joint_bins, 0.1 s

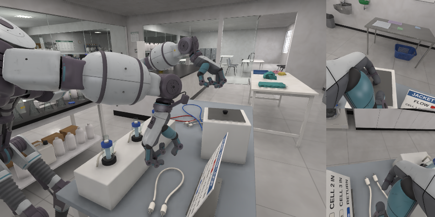R joints 139 17 -117 71 -72 91 10, 871 -81 999, 40 14 -91, -68 -62 -39, 19, tips 24 31 133, 25 86 135, 8 54 93. L joints 124 39 -72 64 -96 68 -122, 995 244 1184, 6 -59 -80, -93 -33 18, 10, tips 24 -37 133, 26 -80 135, 8 -54 93. Torso joints 396. Base. Camera 993 -561 1360, -26 91 -33, 96 27 -2

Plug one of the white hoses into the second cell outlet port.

126 125 126 124 132 133 140 41 128 128 128 128 128 128 128 128 128 128 128 128 128 128 128 128 21 128 128 128 128 128 128 128 128 128 128 128 128 128
